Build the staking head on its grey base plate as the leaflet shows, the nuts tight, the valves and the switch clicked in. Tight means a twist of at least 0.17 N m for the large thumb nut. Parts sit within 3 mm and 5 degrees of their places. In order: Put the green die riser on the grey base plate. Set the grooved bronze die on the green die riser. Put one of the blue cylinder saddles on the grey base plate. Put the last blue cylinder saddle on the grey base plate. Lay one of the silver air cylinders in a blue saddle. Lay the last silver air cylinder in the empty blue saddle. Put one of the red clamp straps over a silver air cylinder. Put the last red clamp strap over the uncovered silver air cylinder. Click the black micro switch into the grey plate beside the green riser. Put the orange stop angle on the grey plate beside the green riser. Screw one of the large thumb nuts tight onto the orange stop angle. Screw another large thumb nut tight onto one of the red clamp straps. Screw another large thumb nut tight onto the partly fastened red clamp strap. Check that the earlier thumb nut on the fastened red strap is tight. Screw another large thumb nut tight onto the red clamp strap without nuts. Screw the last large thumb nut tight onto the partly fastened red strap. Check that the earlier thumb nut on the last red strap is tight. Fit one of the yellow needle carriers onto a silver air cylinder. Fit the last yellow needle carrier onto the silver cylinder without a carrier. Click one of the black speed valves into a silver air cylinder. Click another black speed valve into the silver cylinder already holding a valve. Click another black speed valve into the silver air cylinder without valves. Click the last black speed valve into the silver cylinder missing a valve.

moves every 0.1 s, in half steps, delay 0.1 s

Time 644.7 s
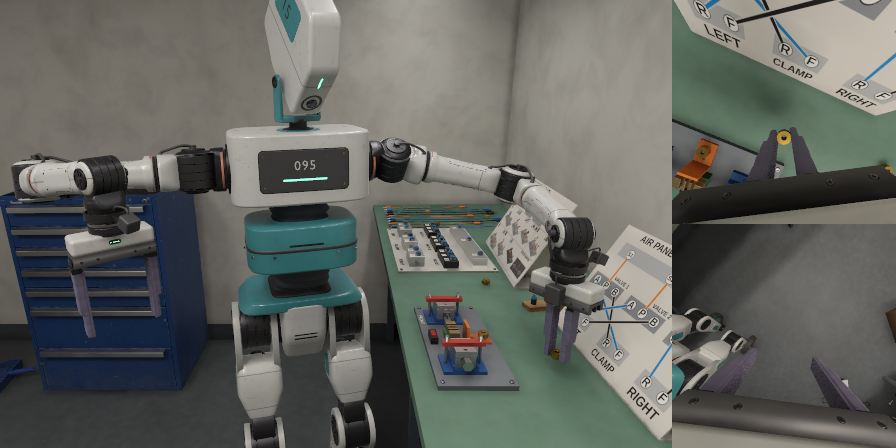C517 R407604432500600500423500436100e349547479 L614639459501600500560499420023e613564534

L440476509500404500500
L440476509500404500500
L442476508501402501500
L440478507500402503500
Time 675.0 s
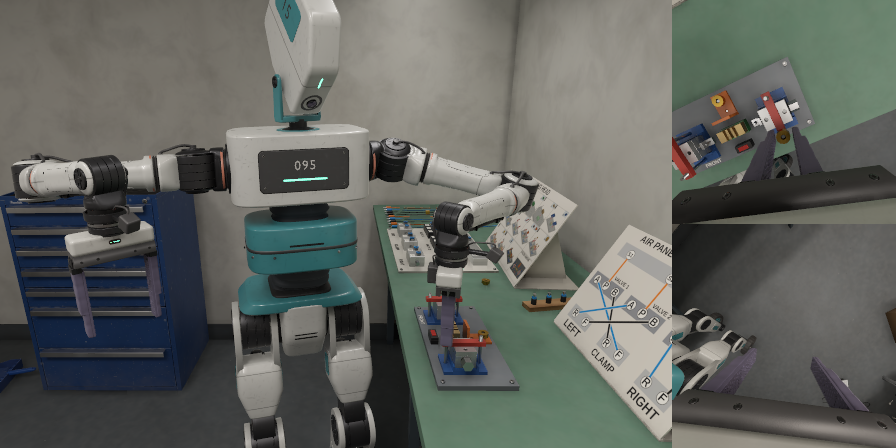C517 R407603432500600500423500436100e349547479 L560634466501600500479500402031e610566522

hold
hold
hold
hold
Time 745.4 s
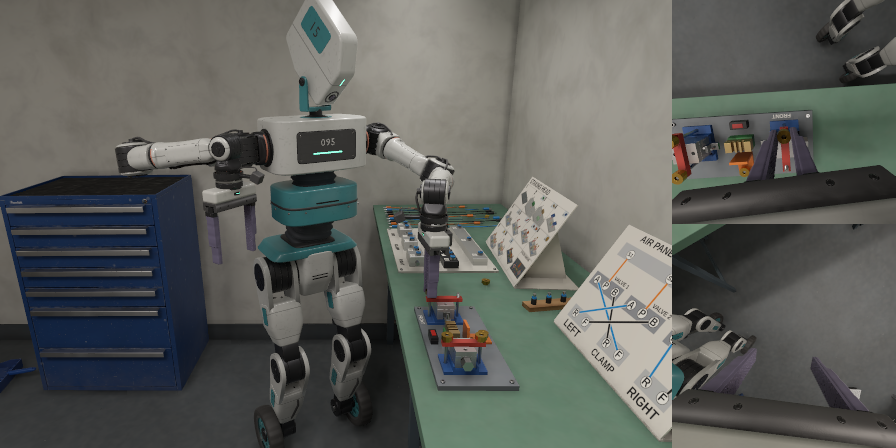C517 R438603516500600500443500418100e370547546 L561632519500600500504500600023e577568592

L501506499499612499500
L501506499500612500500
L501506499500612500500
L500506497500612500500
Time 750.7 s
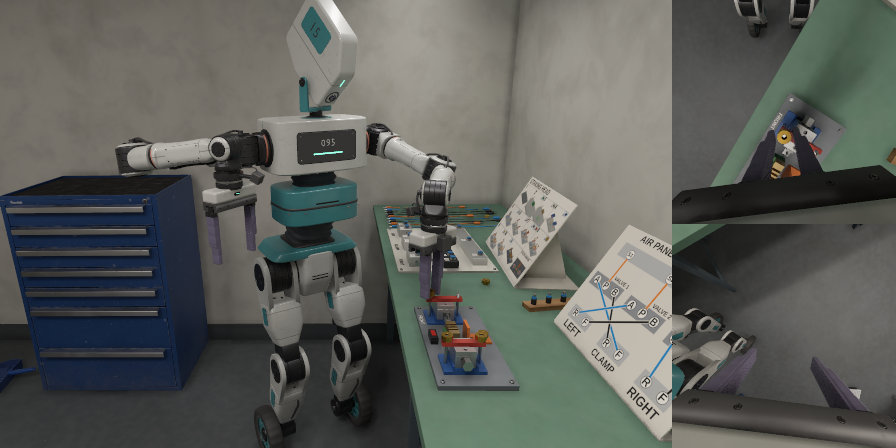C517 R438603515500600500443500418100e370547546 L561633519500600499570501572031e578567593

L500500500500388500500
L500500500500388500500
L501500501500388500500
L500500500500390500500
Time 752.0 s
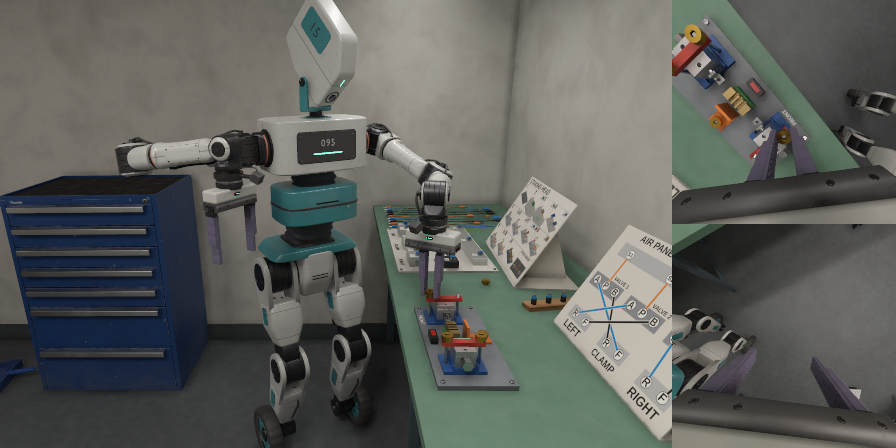C517 R438603515500600500443500418100e370547546 L561633519500600500415500553023e575571592

L501500499500554500500
L501500499500584500500
L501500499500602500500
L501500499500610500500
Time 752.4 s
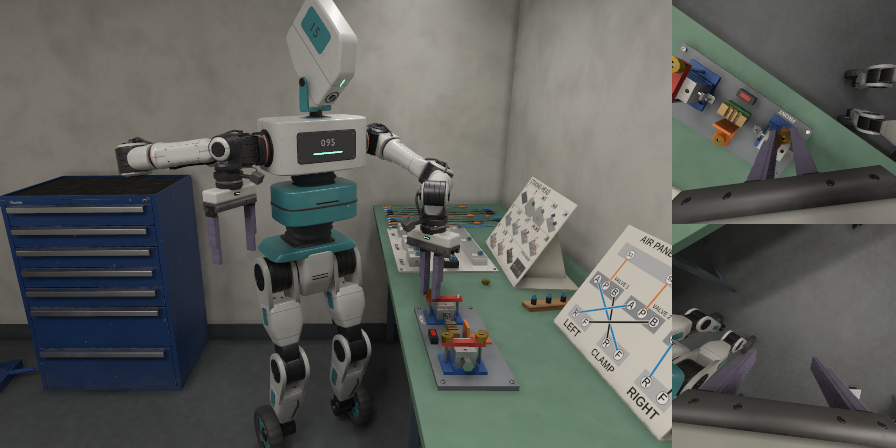C517 R438603515500600500443500418100e370547546 L561633519500600500440500580023e576570592

L501500499500612500500
L501500499500614500500
L501500499500614500500
L501500499500614500500
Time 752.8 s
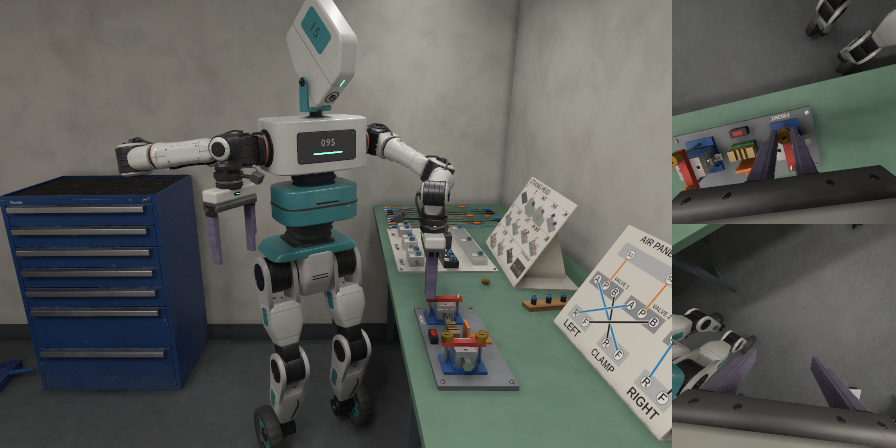C517 R438603515500600500443500418100e370547546 L561633519500600500520500598023e577568592

L501500499499614501500
L500500497499614501500
L500500497500612500500
L500500497500612500500
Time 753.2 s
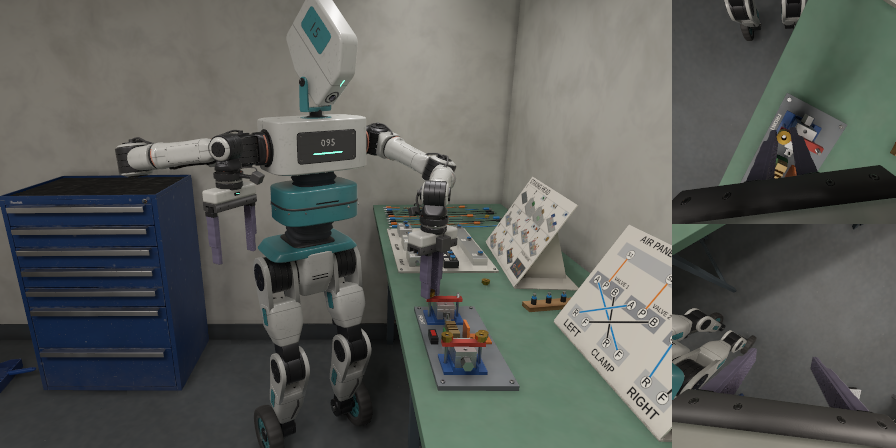C517 R438603515500600500443500418100e370547546 L561633519500600500587500548023e578566592

L500500497499614501500
L500500497499614501500
L500500497499614501500
L500500497499614501500
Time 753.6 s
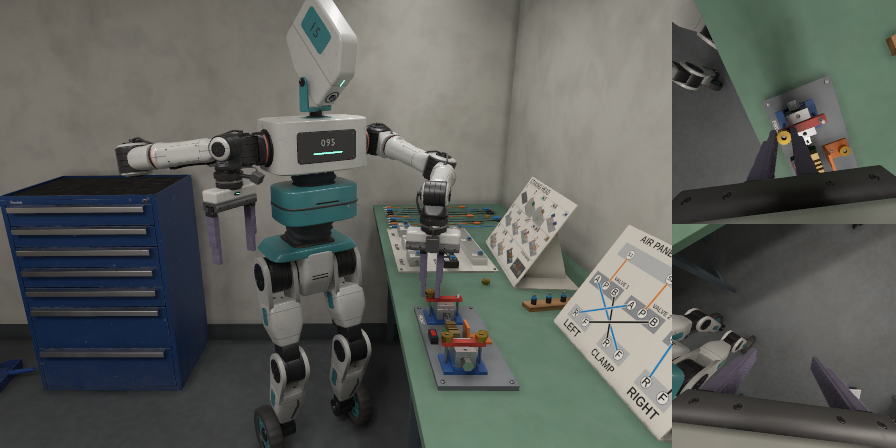C517 R438603515500600500443500418100e370547546 L561633519500600500594500466023e578564592

L499500499499614501500
L499500499499614501500
L499500499500614500500
L499500499500612500500
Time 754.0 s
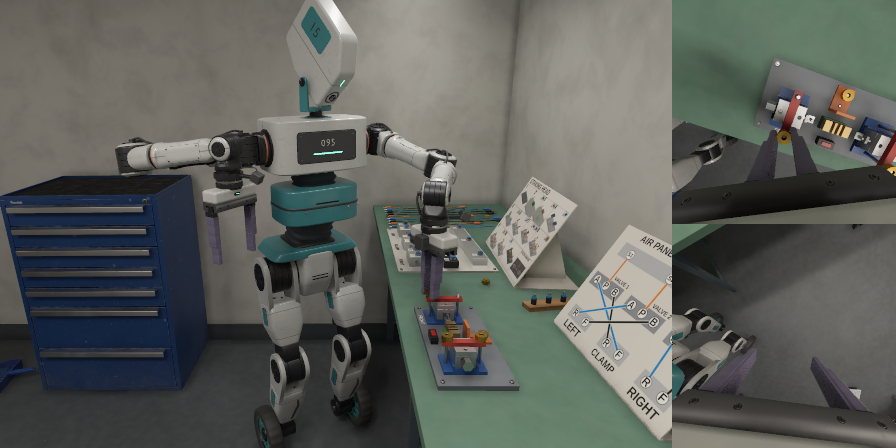C517 R438603515500600500443500418100e370547546 L561633519500600500535500406023e579562592

L500500500500612500500
L500500500500614500500
L500500500500614500500
L500500500500612500500
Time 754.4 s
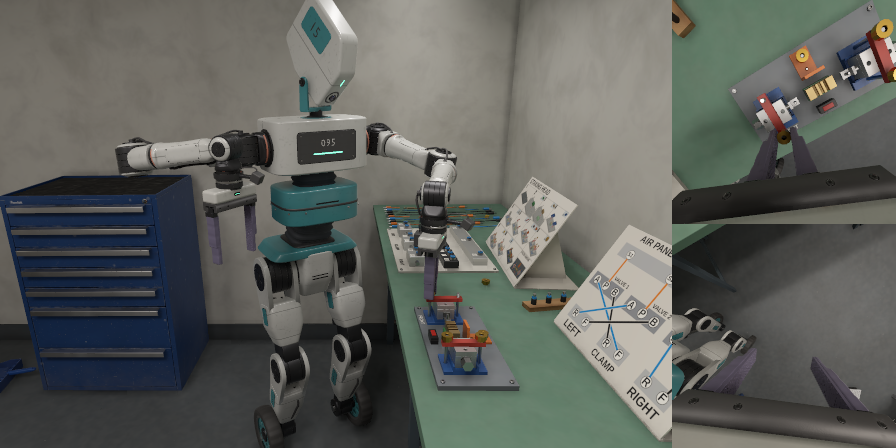C517 R438603515500600500443500418100e370547546 L561633519500600500452500412023e579561592

L500500500500612500500
L500500500500606500500
L500500500500596500500
L501500499500568500500
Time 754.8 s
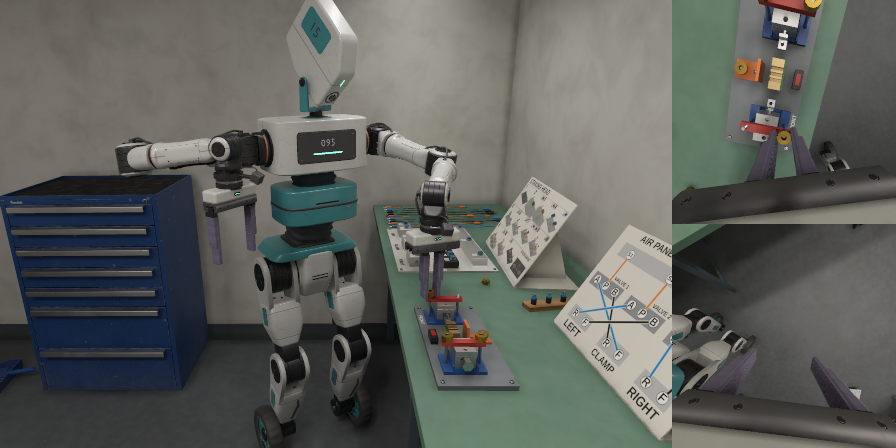C517 R438603515500600500443500418100e370547546 L561633519500600500403500477023e579560592

L501500499500532500500
hold
hold
L500500500500500500510
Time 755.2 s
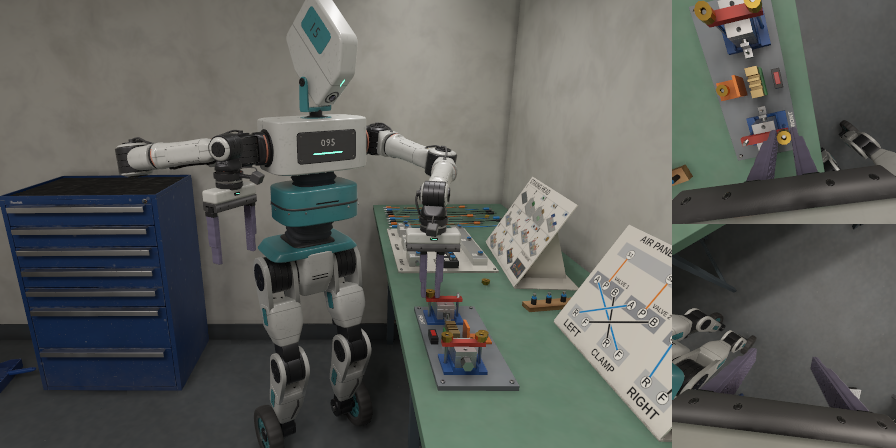C517 R438603515500600500443500418100e370547546 L561633519500600500400500508023e579560591

L500500500500500500508
hold
hold
L500500500500492500500
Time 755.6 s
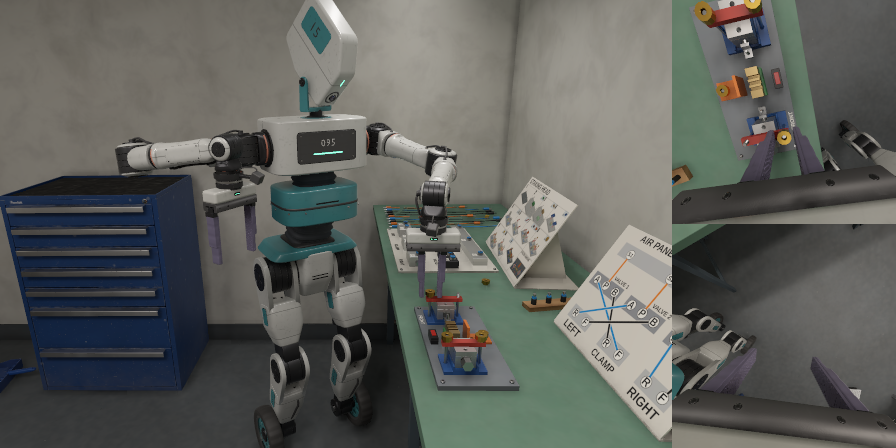C517 R438603515500600500443500418100e370547546 L561633519501600500400501508033e579560591

L500500500500464500500
L500500500500430500500e499510501
L500500500500406500500
L500500500500394500500
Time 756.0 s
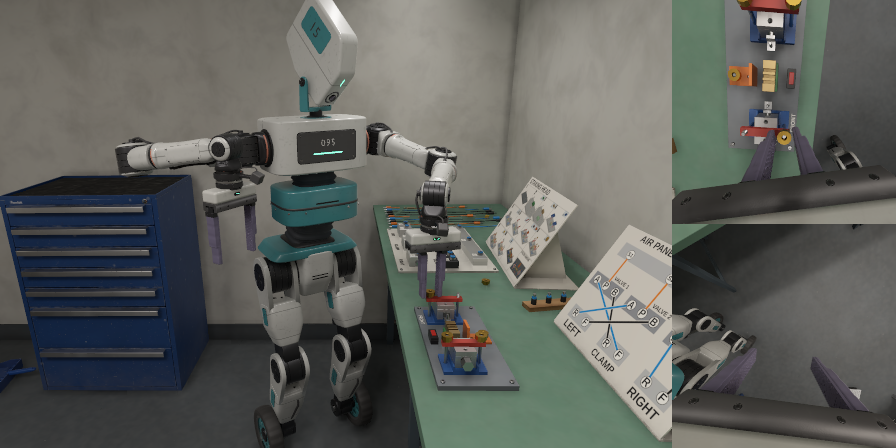C517 R438603515500600500443500418100e370547546 L561633519500600500404500472031e579560592

L499500499500388500500
L499500499500386500500
L500500500500386500500
L501500501500388500500
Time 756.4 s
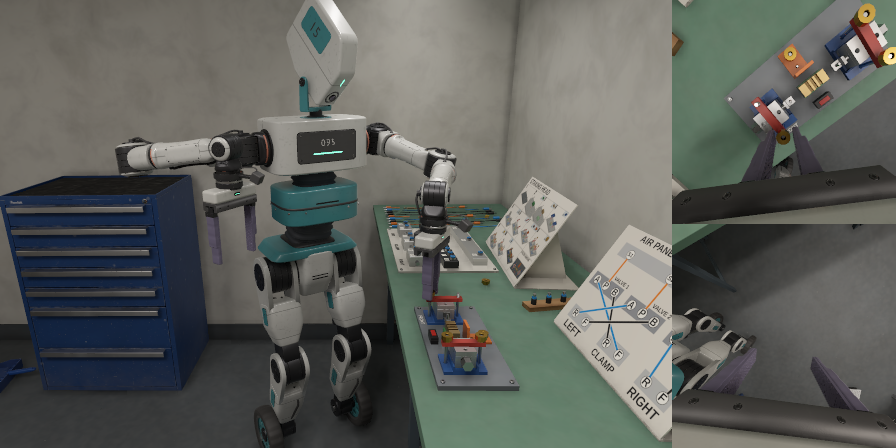C517 R438603515500600500443500418100e370547546 L561633519500600500458500409031e578561591

L501500501500388500500
L500500500500386500500
L500500500500386500500
L500500500500388500500
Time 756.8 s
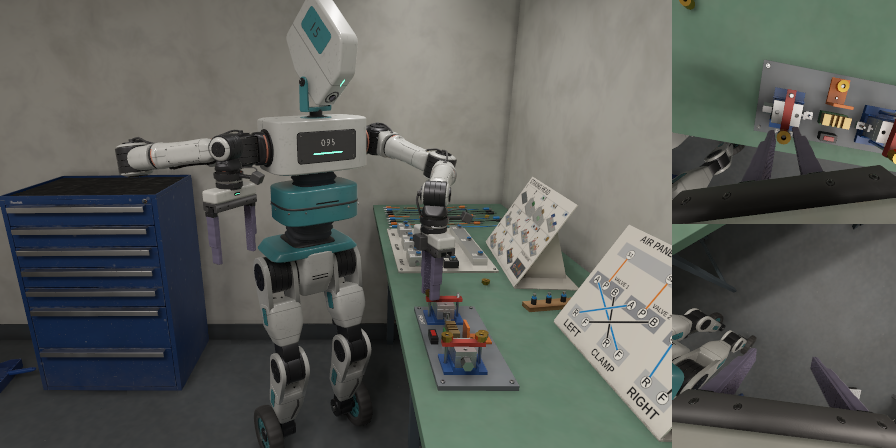C517 R438603515500600500443500418100e370547546 L561633519500600501541501409031e578562592

L499498499500388500500
L499498499500386500500
L500500500500386500500e499514501
L501500501499388499500
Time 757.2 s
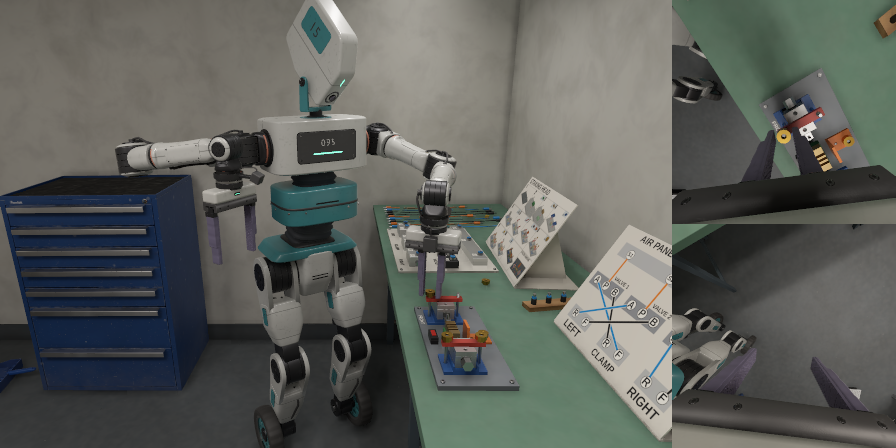C517 R438603515500600500443500418100e370547546 L561633519499600500596501472031e578563592

L500500500499388499500
L499500499500388500500
L500500500500386500500
L500500500500386500500
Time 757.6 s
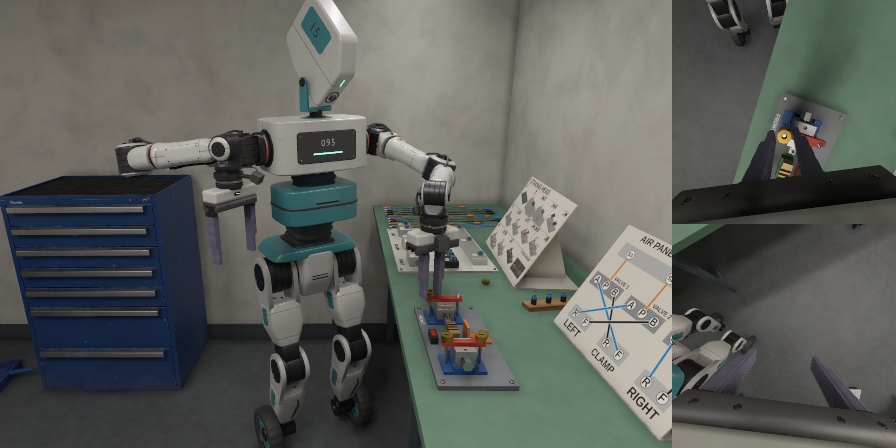C517 R438603515500600500443500418100e370547546 L561633519500600499589500545031e578566592

L501500501500388500500
L500500500500388500500
L500498500500386500500
L500500500500386500500
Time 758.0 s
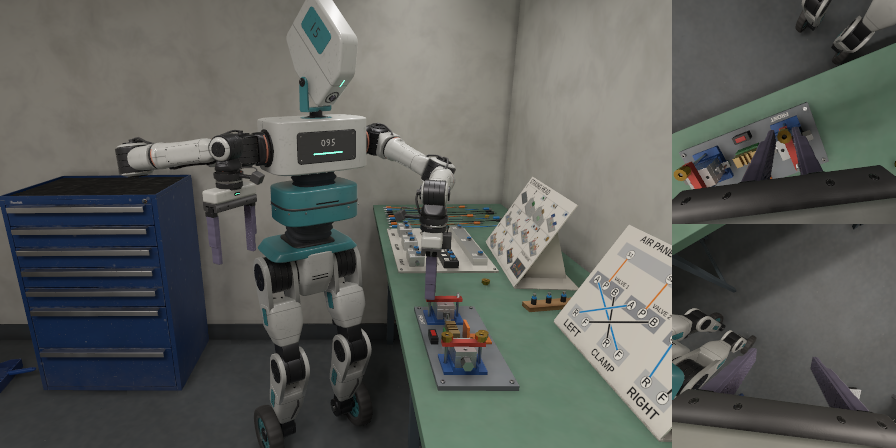C517 R438603515500600500443500418100e370547546 L561633519500600499514501599031e578568593

L500500500500388500500
L500500500501390501500
L500500500501398501500
L500500500500416500483
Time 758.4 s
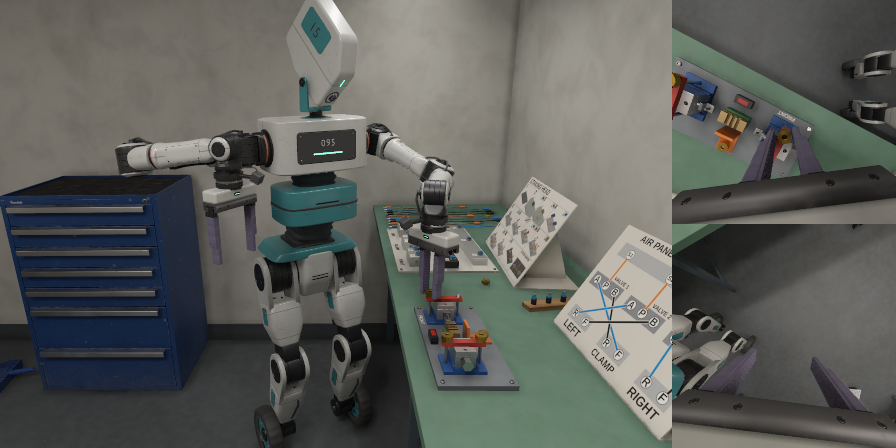C517 R438603515500600500443500418100e370547546 L561633519500600500435500576031e577569592

L500500500501450499500
hold
L500500500500498500500
L501500499500506500500
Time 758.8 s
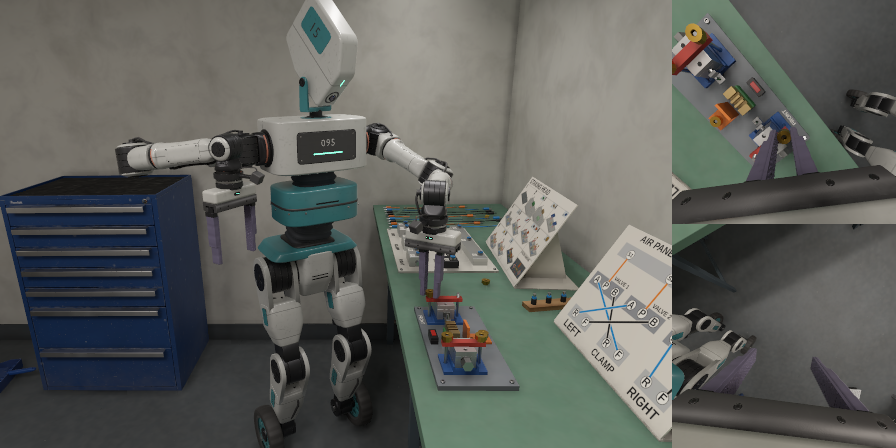C517 R438603515500600500443500418100e370547546 L561633519500600501415500552023e576570592

L501500499500536500500
L501500499499570499500
L501500499497596500500e506500503
L501500499499608501500
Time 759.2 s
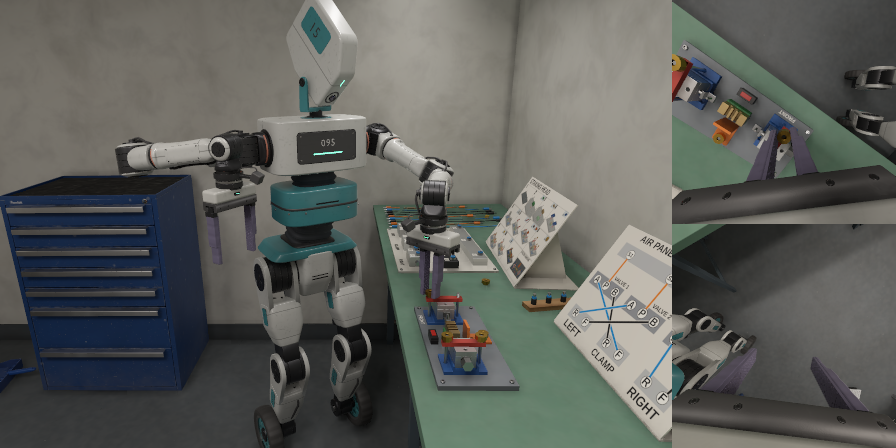C517 R438603515500600500443500418100e370547546 L560633519500600500439500579023e576569592

L501500499500612500500
L501500499499612499500
L501500499500612500500
L501500499500612500500
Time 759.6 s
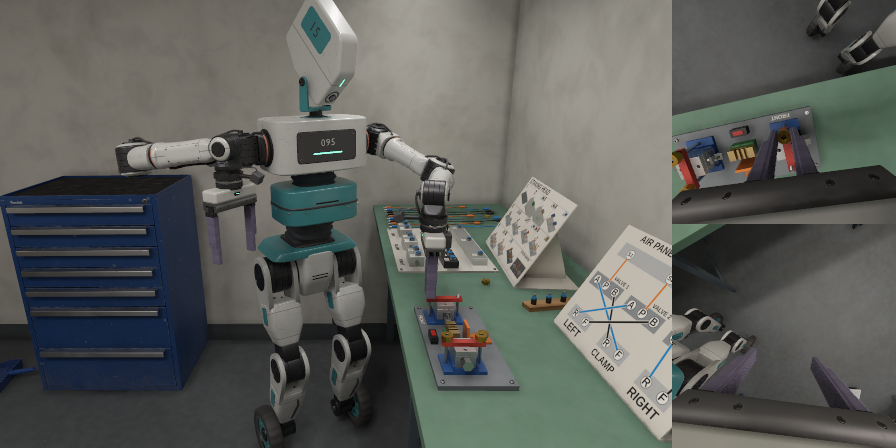C517 R438603515500600500443500418100e370547546 L560633519500600500519500598023e577568592

L501500499497614500500
L501500499499614501500
L500500497500612500500
L500500497500612500500
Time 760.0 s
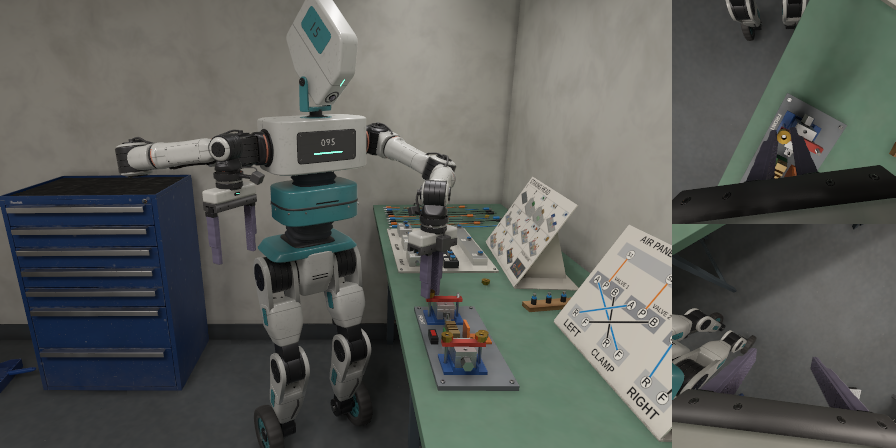C517 R438603515500600500443500418100e370547546 L561633519500600500587500550023e578566592

L500500497497614500500
L500500497499614501500
L500500497499612501500
L500500497499612501500
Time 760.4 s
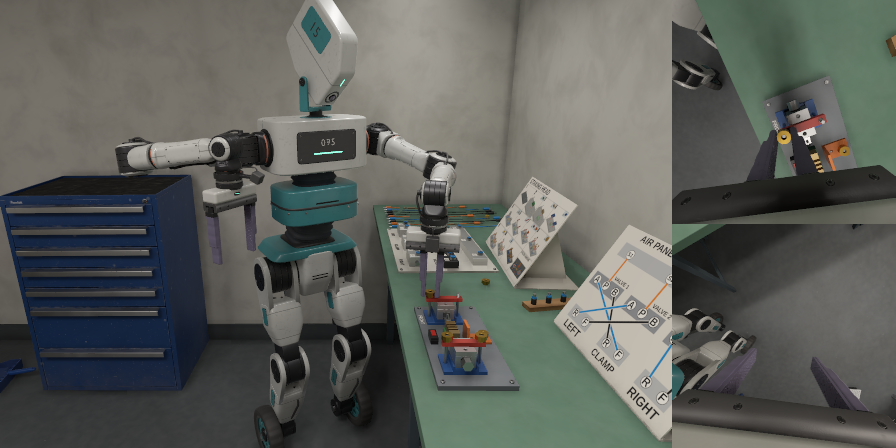C517 R438603516500600500443500418100e370547546 L561633519500600500594500467023e578564592

L500500497499614501500
L499500499500614500500
L499500499500612500500
L499500499500612500500
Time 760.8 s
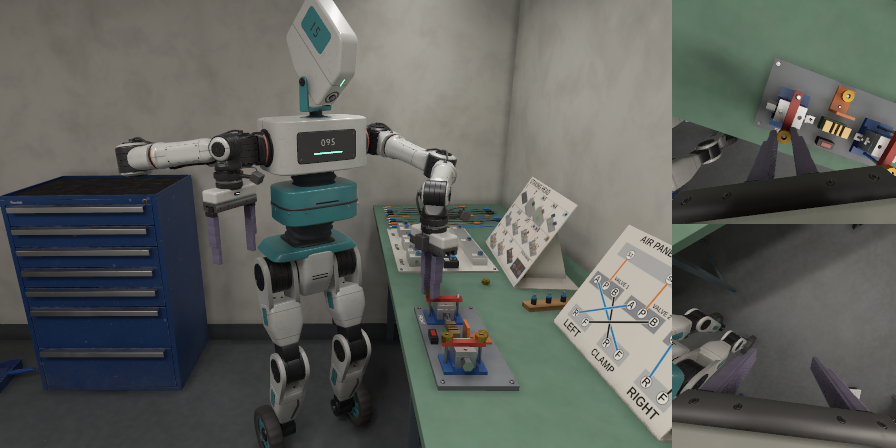C517 R438603515500600500443500418100e370547546 L561633519500600500536500407023e579562592

L499500499500614500500
L499500499500614500500
L499500499500614500500
L500500500500612500500
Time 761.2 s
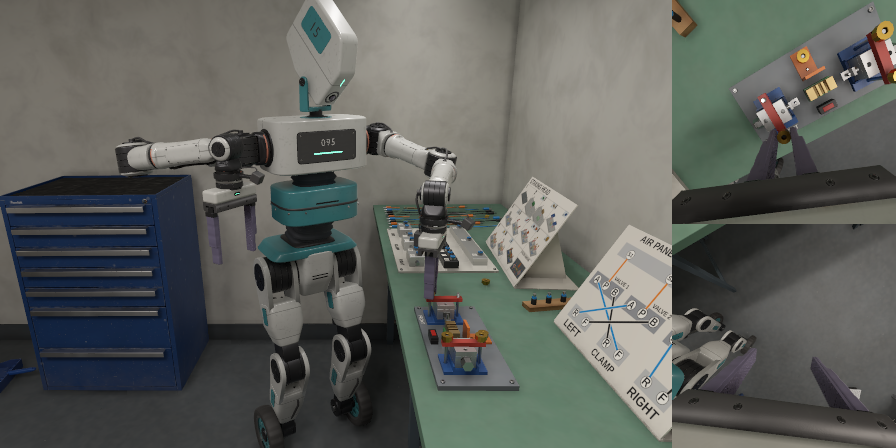C517 R438603515500600500443500418100e370547546 L561633519500600500453501412023e579561592

L500500500500612500500
L500500500500612500500
L500500500500602500500
L500500500501584501500
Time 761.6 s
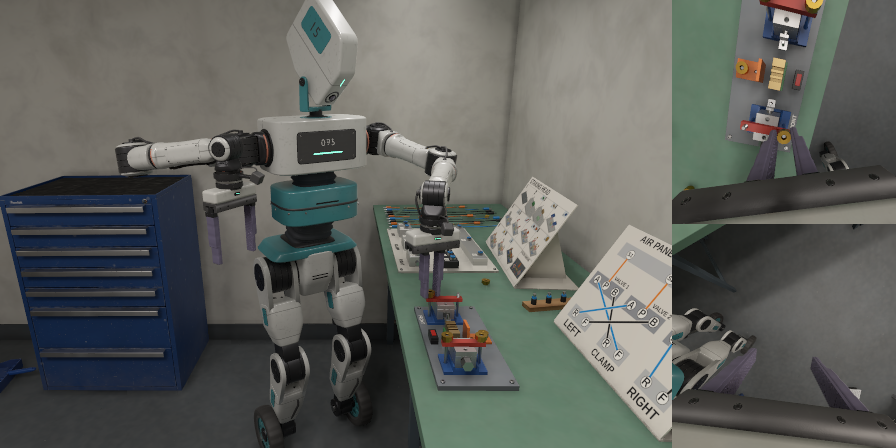C517 R438603515500600500443500418100e370547546 L561633519501600500403501476023e579560592

L500500500501550501500
hold
hold
hold
